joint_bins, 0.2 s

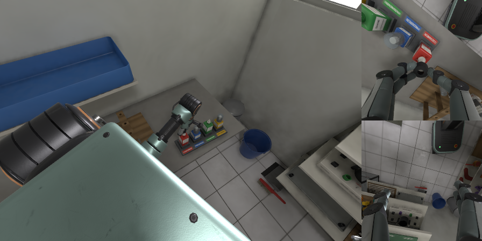R joints -6 77 124 76 -92 -57, 375 -404 367, 0 0 -100, 0 100 0, 126, tips 0 -75 146, 12 74 147, -12 74 147. L joints 4 7 102 -1 -105 11, 441 305 184, 2 14 -99, -98 -20 -5, 20, tips 0 19 145, 12 -18 147, -12 -18 146. Torso joints 924. Base. Head 40 55. Camera 108 45 875, 44 37 -82, 64 -77 0

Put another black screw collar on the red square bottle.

128 128 128 128 128 128 255 128 128 128 128 128 128 128 128 128 129 126 125 126 130 128 11 128 128 128 128 128 128 128 128 128 128 128 128 128 128 128
